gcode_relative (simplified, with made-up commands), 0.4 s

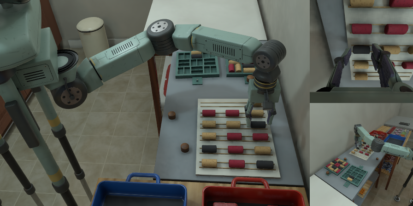R 803 -239 45, 0 0 -100, -93 36 0, 54. Base. Camera 372 -874 795, 12 74 -66, 96 -25 -11

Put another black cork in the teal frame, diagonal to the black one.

G91 G1 X0.1 Y0.3 Z-0.9 A0.0 B0.0 C0.0 S40.6
